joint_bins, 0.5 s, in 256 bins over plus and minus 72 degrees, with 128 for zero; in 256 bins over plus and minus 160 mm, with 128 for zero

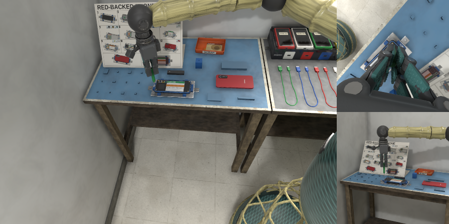R joints 90 21 92 82 90 92 -2, 829 31 965, 0 -1 -100, 90 -44 0, 6. Torso joints 632. Base. Camera 271 425 1585, 46 -37 -81, -72 -69 -9

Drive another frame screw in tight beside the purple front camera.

128 128 129 128 128 128 29 0 128 128 128 128
